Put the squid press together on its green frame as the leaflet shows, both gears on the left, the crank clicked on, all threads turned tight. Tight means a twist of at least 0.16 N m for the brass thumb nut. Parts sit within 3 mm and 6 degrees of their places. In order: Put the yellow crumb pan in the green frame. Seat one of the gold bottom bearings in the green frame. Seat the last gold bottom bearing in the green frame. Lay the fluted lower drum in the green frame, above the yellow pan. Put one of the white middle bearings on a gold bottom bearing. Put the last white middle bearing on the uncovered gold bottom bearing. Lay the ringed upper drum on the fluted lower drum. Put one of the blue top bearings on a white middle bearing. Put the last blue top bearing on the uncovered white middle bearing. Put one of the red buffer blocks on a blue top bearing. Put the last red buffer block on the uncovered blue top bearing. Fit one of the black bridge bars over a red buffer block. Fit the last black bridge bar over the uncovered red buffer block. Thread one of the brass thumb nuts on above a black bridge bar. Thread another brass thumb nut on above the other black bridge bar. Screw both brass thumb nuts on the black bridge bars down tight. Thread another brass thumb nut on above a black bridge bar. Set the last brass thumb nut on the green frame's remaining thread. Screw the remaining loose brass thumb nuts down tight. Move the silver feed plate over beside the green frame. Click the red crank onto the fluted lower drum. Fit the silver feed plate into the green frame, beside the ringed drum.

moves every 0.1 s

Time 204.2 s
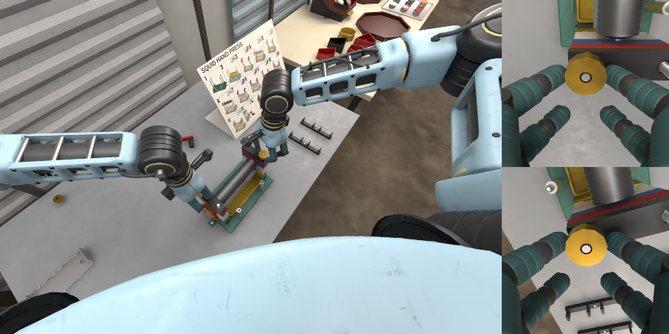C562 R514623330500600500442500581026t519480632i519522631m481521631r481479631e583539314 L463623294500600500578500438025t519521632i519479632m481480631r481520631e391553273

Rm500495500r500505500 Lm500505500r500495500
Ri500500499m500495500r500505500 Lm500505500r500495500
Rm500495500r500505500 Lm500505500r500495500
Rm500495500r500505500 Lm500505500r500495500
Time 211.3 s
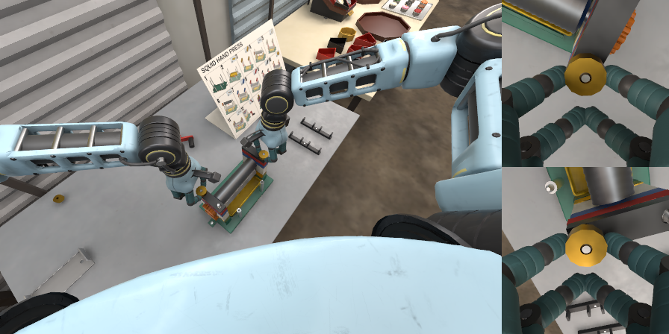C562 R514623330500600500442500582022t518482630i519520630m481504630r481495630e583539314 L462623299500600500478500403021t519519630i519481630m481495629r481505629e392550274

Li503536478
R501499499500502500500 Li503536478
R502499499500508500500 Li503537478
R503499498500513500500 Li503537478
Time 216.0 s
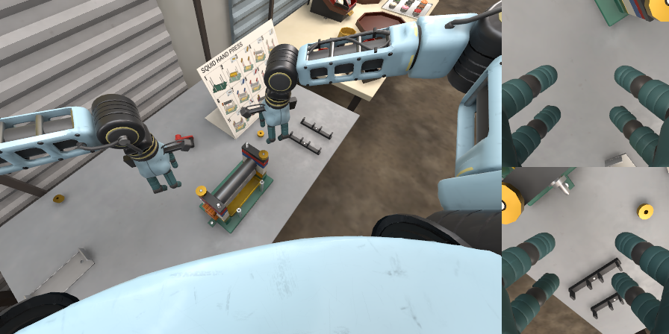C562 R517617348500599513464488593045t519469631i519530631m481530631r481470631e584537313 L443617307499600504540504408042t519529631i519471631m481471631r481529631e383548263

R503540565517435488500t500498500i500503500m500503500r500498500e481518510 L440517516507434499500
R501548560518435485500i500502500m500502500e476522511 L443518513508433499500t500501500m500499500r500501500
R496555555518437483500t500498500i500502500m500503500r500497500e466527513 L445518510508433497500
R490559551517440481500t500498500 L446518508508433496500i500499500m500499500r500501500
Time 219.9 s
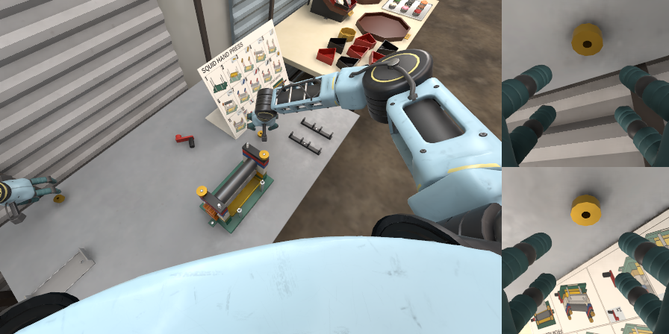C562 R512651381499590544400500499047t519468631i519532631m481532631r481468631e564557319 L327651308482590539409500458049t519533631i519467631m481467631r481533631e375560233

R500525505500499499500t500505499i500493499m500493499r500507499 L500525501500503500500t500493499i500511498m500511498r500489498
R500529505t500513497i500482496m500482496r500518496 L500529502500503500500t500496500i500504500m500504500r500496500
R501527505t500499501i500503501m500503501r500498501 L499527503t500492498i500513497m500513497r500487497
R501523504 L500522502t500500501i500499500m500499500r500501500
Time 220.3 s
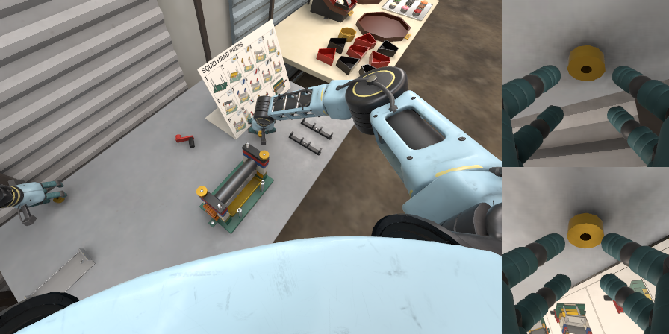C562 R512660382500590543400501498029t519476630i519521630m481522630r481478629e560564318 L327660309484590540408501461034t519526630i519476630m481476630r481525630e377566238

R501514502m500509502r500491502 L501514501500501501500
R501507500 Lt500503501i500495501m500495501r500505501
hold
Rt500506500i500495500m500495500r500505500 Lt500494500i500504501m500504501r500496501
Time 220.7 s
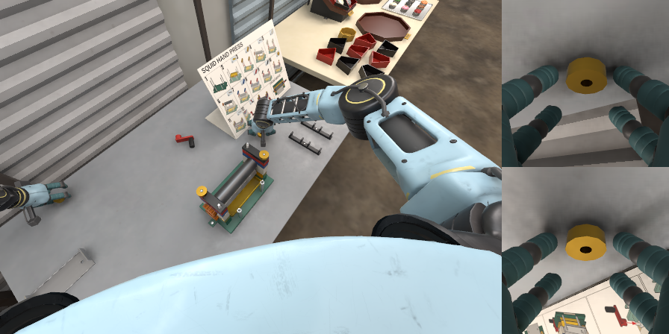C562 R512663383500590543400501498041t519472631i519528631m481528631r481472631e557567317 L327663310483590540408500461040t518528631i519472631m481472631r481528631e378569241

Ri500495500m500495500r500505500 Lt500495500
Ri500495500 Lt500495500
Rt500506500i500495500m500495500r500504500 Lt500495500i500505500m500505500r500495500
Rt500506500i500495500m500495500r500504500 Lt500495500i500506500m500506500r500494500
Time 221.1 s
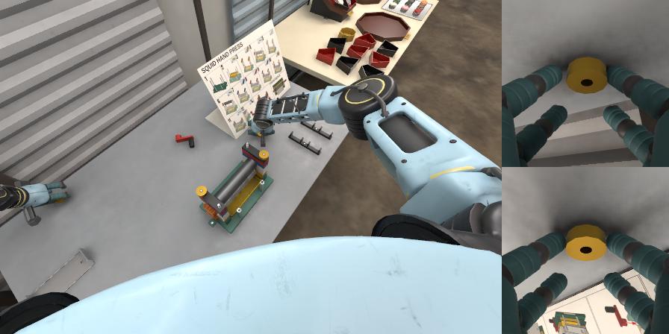C562 R512663383500590543400501498028t519479631i519523631m481522631r481477631e557567317 L327663310483590540408500461030t518522631i519475631m481478631r481523631e378569241

Rt500506500i500495500m500495500r500504500 Lt500495500m500506500r500494500
Rt500500499i500500499m500495500r500504500 Lt500494500i500506500m500506500r500494500
Ri500500499m500495500r500504500 Lt500499500i500501500m500506500r500494500
Rt500499499m500495500r500504500 Lm500506500r500494500
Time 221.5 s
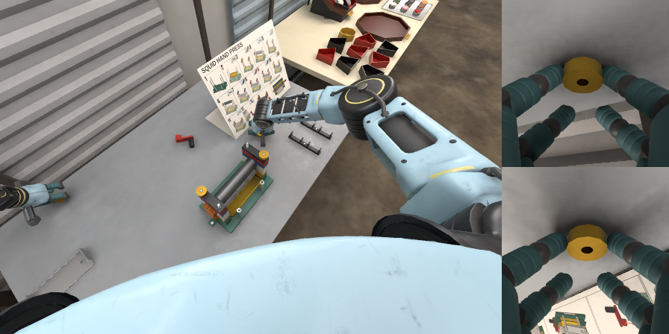C562 R512663383500590543400501498028t519479631i519523631m481517631r481482631e557567317 L327663310483590540408500461026t518519632i519477632m481485631r481516631e378569241

Rm500495500r500504500 Lm500506500r500494500
Ri500501500m500495500r500504500 Lm500506500r500494500
Rm500495500r500504500 Lm500506500r500494500
Rm500495500r500504500 Lm500506500r500494500
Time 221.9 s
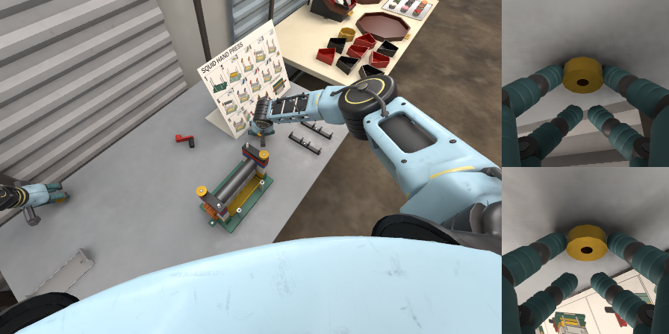C562 R512663383500590543400501498029t519479631i519524631m481511631r481486631e557567317 L327663310483590540408500461026t518519631i519477632m481491631r481509631e378569241

Rm500495500r500498500 Lm500505500r500494500
Rm500495500 Lt500490496i500516495m500513493r500487493
Rm500495500 Lt500480491i500530486m500525483r500475483
Rt500505499i500493499m500494497r500508498 Lt500473486i500540477m500534473r500466473
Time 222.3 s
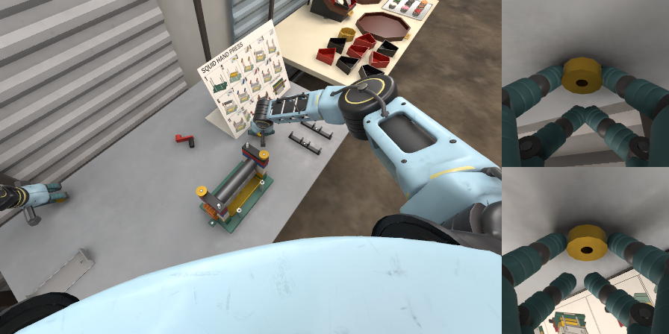C562 R512663383500590543400501498029t519479631i519524631m481506631r481484631e557567317 L327663310483590540408500461022t518517630i519478631m481495630r481505630e378569241

Rt500514495i500479493m500482489r500523490 Lt500476488i500539478r500468475
Rt500515494i500477491m500481488r500524489 Lm500532475
Rt500513495i500479492m500485491r500518491
Rt500513495i500478491m500484490r500519490
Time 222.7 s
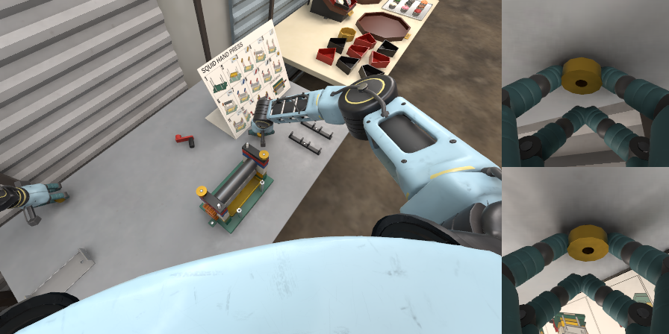C562 R512663383500590544400501498023t519482630i519521630m481502628r481491629e557567317 L327663310483590540408500461021t518516630i519479631m481495630r481505630e378569241

Rt500513495i500477491m500483490
Rt500514495i500476490r500520489
Ri500475490m500482489
Rt500515494m500481488r500521488
R501495499i500473488m500480487r500522488 L501496499
R501488499t500516494r500523487 L500489499
R501486499i500472488m500479487 L501485499t500479491i500536481m500529479r500471479
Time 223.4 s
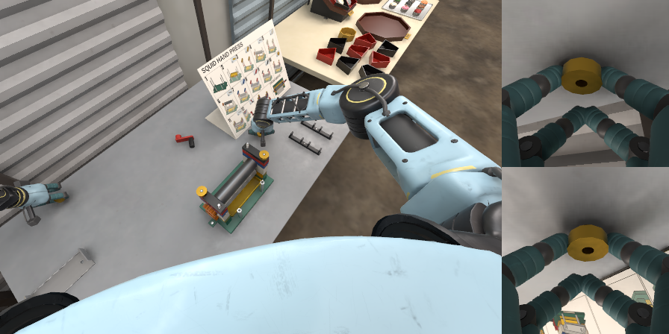C562 R512662383500590544400501498023t519482630i519521630m481502628r481492629e558566317 L327663309483590540408500461021t518516630i519479631m481495630r481505630e378568240

R502489499t500517493i500472487m500478485r500524486 Lt500485494i500528487m500522486r500478486
Ri500471487 Lt500491497i500520493m500514492r500486492
Rt500518493i500470486m500477484r500525485 L502496499t500488496i500524490m500518489r500482489
Rm500476484 Lt500485495i500528488m500522487r500478487
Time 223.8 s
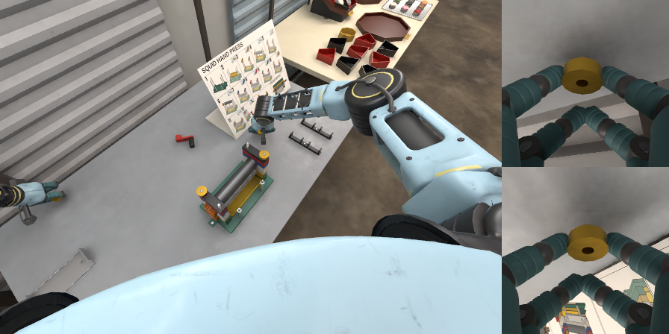C562 R512659383500590544400501498022t519482630i519521630m481502628r481492629e559565318 L327659309483590540408500461022t518517630i519479631m481495630r481505630e377566239

Rt500519492i500469485m500476483r500526484 Lt500482492i500531485m500525483r500475483
Ri500468484m500475483r500527483 Lt500479490i500534482m500528480r500472480
R501499498m500475482 Lt500477489i500537480m500531477r500469477
Rt500520491i500467483m500474481r500528482 Lt500476489i500538478m500532476r500468476
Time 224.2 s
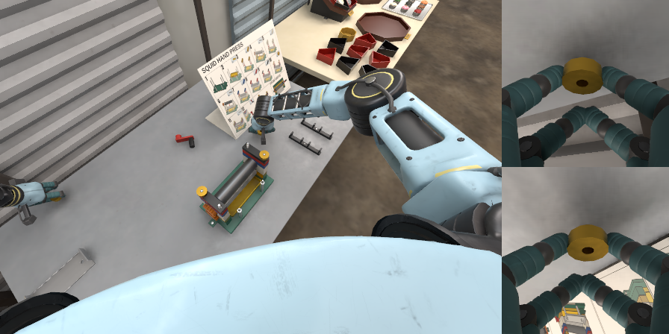C562 R512659383500590544400501498022t519483630i519521630m481502628r481492629e559565318 L327659309483590540408500461021t518517630i519479631m481495630r481505630e377566239

Ri500466482 L502497499
Rt500521491m500473480r500529481
Ri500465481r500529480
Rm500472479r500530480
Rt499522490i500464480m500471478r500530479
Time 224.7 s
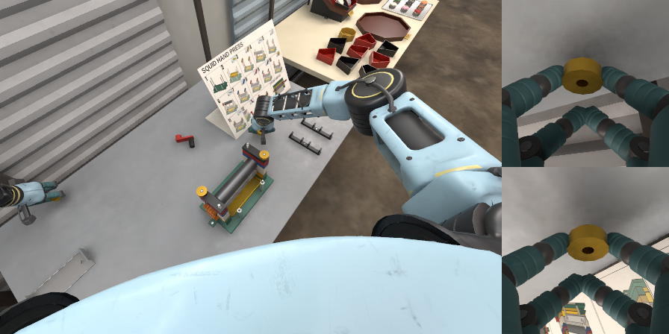C562 R512659383500590544400501498022t519483630i519521630m481502628r481492629e559565318 L327659309483590540408500461021t518516630i519479631m481495630r481505630e377566239

Ri500463479r500531478
hold
L506499502500502500500
L518500509500506500500
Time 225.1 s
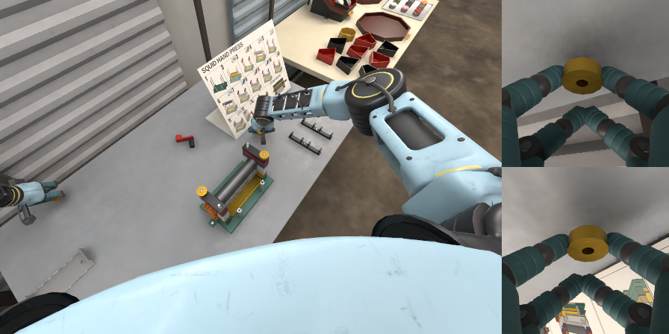C562 R512659383500590544400501498022t518483630i519521630m481502628r481492629e559565318 L327659310483590540408500462021t518516630i519479631m481495630r481505630e377566239

L538500519500513500500
L563499531500523500500
L594494542500536500500
L627484549500550499500
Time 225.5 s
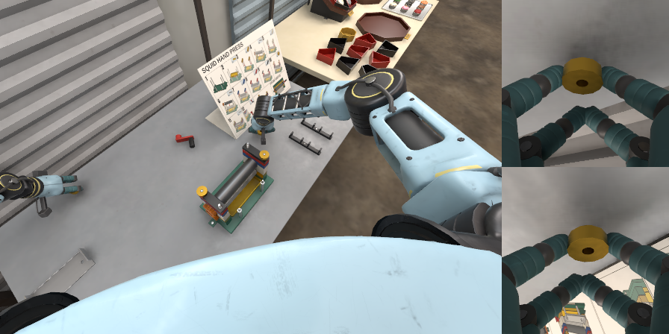C562 R512659383500590544400501498022t518483630i519521630m481502628r481492629e559565318 L344659319493590542401500483021t518516630i519479631m481495630r481505630e377565239

L663468549500568499500
L694445538501587499500
L704423516501602499500
L688411488501607499500e513497541
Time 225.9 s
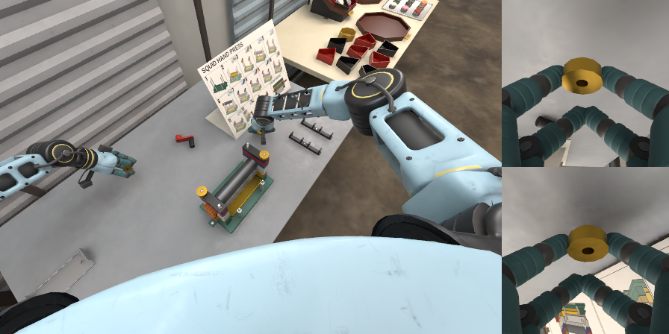C562 R512659383500590543400501498022t518483630i519521630m481502628r481492629e559565318 L402646332527590533423500564021t518516630i519479631m481495630r481505630e378562245

L655410465501604499500e517500544
L618418451500595499500e520501544
L584429447499583498500e521500541
L556443452499568498500e519499534
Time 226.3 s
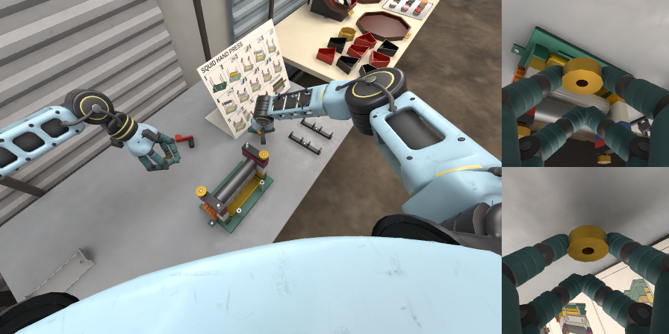C562 R511659383500590543400501498022t518483630i519521630m481502628r481492629e559564318 L445619319541591493519499598021t518516630i519479631m481495630r481505630e382561258

L535459462499551498500e516500526
L519475475499533499500
L509487487
L504494494
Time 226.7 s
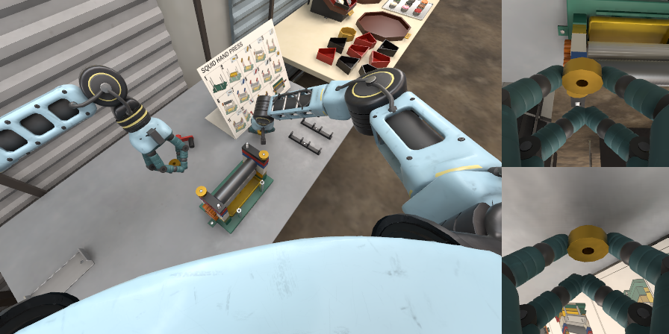C562 R511659383500590544400501498022t518483630i519521630m481502628r481492629e559565318 L453608310534590475560499580021t518516630i519479631m481495630r481505630e386561264

hold
hold
L501499499499501500500
L501499498
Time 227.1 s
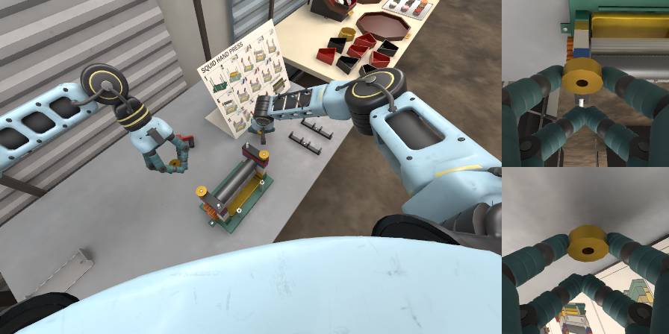C562 R512659383500590544400501498022t518483630i519521630m481502628r481492629e559565318 L454608309534590473562500579021t518516630i519479631m481495630r481505630e386561265

L508501492
L517502484
L532504472
L545504461t500477489i500539477
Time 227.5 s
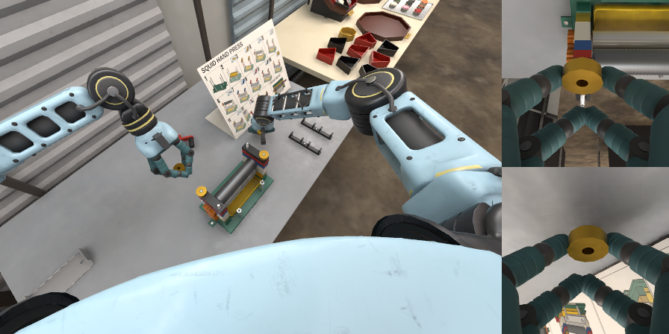C562 R512659383500590543400501498022t518483630i519521630m481502628r481492629e559565317 L457609306534590473562500578021t518516630i519479631m481495630r481505630e387562265

L554506453
L558509450
L551512455
L541513464
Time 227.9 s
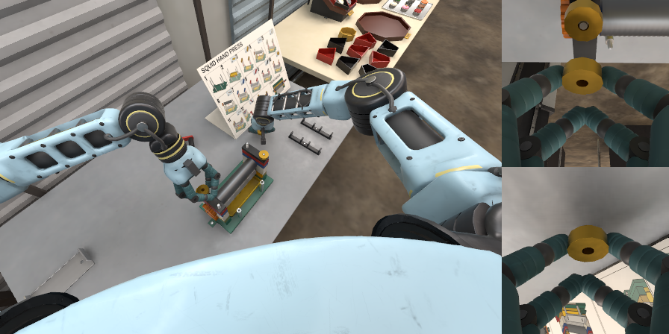C562 R511659383500590544400501498022t518483630i519521630m481502628r481492629e559565318 L475612291533590473562501578021t518516630i519479631m481495630r481505630e390565269

Ri499463478 L526510476
L514505486
hold
L502500497
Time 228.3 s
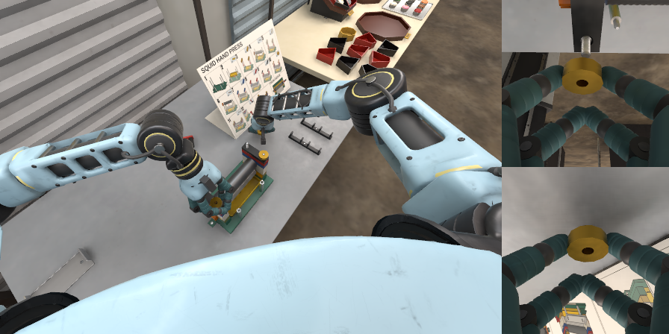C562 R511659383500590543400501498022t518483630i519521630m481502628r481492629e559565318 L482614285534590473562501578021t518516630i519479631m481495630r481505630e393568271

hold
hold
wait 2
L499501499
hold
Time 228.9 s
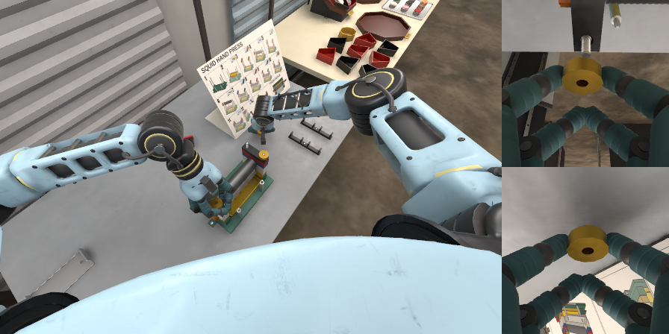C562 R511659383500590543400501498022t518483630i519521630m481502628r481492629e559565318 L482615285534590473562500578021t518516630i519479631m481495630r481505630e393568271

hold
Rt501522491i499463478
Ri499463478 L500500499
Ri499463478
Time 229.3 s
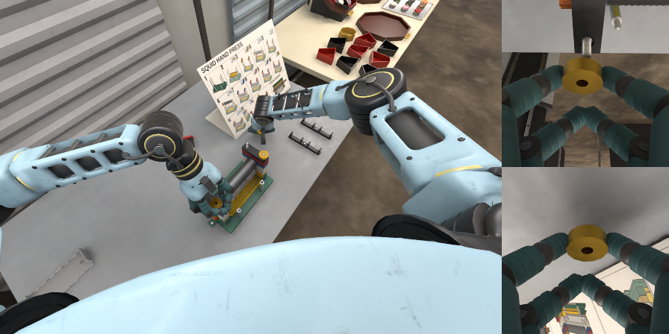C562 R512659383500590543400501498022t519482630i519520630m481502628r481492629e559565318 L482615285534590473562500578021t518516630i519479631m481495630r481505630e393568271

Rt500522490i499463478
R500499498i499463478
R498498493500499500500i499463478
R494496485500497500500i499463478e507500500
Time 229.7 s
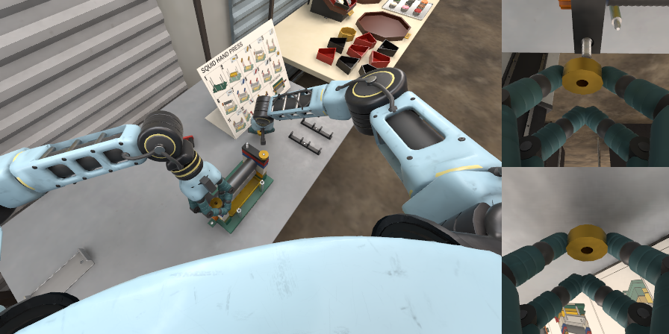C562 R511659382500590543400501497022t519482630i519520630m481502628r481492629e559564318 L482615285534590473562500578021t518516630i519479631m481495630r481505630e393568271

R487490474500494500500i499463478e515502499
R480477464500489500500e526504497
R476457462500485501500e536507494
R479436467500482501500e541507491
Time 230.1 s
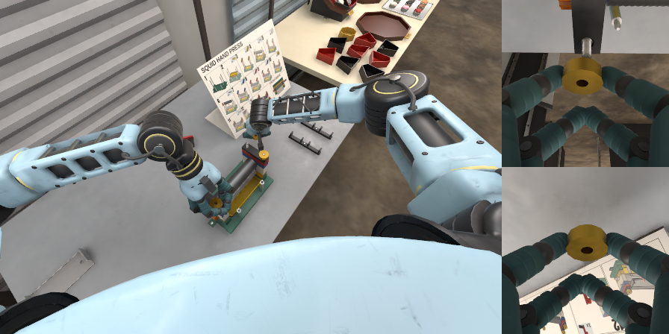C562 R505650371494590543401500485022t519482630i519520630m481502628r481492629e567565317 L482615285534590473562500578021t518516630i519479631m481495630r481505630e393568270

R488420479500481501500e542506489
R499415489501483500500e538504488
R508420496501485500500e532502489
R513434499500489500500e524501491
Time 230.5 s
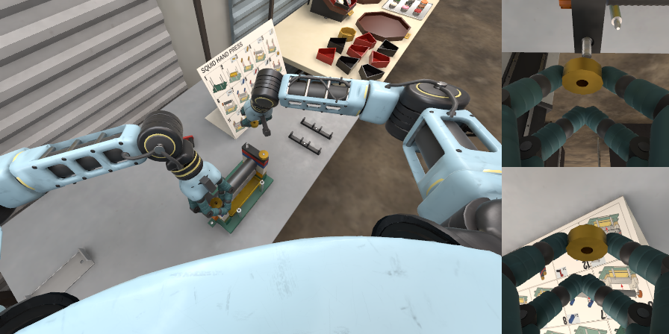C562 R503625367486590541406500467022t519482630i519520630m481502628r481492629e580566314 L482615285534590473562500578021t518516630i519479631m481495630r481505630e393568271

R512454500500493500500e515500494
R507475500
R503488500
hold
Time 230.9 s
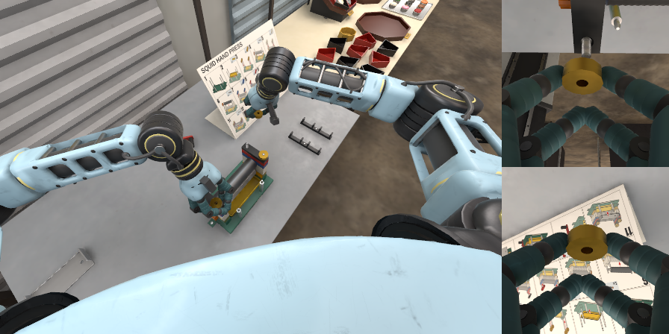C562 R506616367484590540407500463022t519482630i519520630m481502628r481492629e584566312 L482615285534590473562500578021t518516630i519479631m481495630r481505630e393568271

R500498499
Lt500478490i500539476
hold
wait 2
R499499498
